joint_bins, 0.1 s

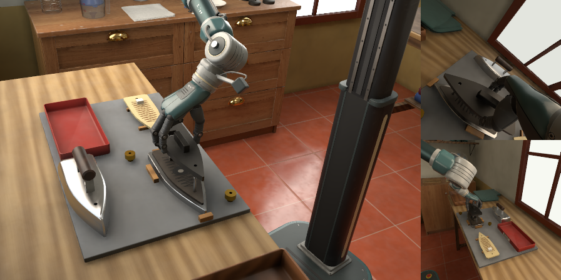R joints 55 34 -100 102 13 -72 101, 494 -66 111, 2 0 -100, 98 -18 2, 65, tips 15 9 125, 24 88 126, 6 89 125, -10 43 56, -22 42 51. Torso joints 900. Base. Camera 946 622 669, -51 -66 -55, -81 59 5

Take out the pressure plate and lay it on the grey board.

128 128 128 127 128 129 128 133 128 128 128 128 128 128 128 128 128 128 128 128 128 128 128 128 128 128 128
